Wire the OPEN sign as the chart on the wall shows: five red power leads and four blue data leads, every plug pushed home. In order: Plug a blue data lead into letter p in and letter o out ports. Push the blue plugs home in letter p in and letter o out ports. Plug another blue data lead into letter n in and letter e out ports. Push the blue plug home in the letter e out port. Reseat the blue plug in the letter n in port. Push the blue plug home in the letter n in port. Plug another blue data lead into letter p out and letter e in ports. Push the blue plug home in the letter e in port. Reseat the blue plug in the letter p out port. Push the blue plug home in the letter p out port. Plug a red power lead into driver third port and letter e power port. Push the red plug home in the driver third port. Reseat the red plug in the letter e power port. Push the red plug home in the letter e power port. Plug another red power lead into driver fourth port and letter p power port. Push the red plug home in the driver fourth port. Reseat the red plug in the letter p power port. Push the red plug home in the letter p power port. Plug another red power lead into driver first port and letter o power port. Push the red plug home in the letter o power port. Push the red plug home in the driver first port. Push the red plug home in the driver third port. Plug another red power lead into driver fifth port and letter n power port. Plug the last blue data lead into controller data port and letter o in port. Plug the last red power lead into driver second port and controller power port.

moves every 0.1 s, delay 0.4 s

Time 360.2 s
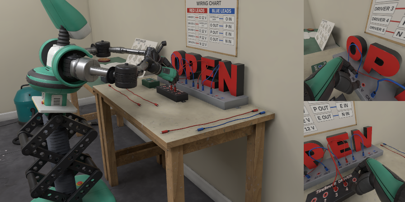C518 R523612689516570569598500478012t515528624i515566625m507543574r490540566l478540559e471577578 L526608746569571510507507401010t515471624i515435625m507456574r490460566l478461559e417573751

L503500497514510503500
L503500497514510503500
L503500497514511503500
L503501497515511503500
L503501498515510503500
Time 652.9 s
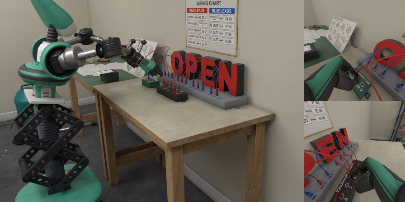C518 R506609716555573541556504417001t515536623i516558625m506545563r490543556l478542551e449556637 L479609771569572502506497400000t516463624i516441625m507455563r490457556l478458551e383557796

hold
hold
hold
R500499499
hold
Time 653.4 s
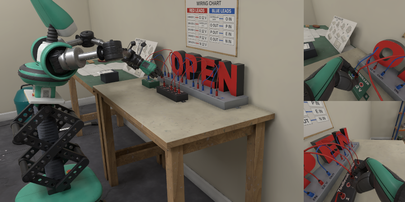C518 R506611716557571541556503417001t515536623i516558625m506545563r490543556l478542551e450559638 L479611770571570504507498400000t516463624i516441625m507455563r490457556l478458551e384561796

hold
hold
hold
hold
hold
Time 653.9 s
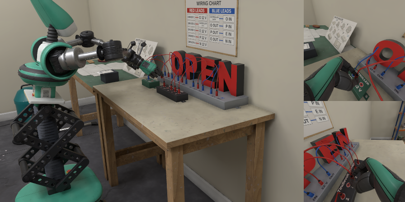C518 R506611716557571542556503417001t515536623i516558625m506545563r490543556l478542551e450559637 L479611770571570504507498400000t516463624i516441625m507455563r490457556l478458551e384561796

hold
hold
hold
R507506505500501499500 L509506500501500500500e504509496
R515514509500501498500e504513513 L519513500t501486495e510522491
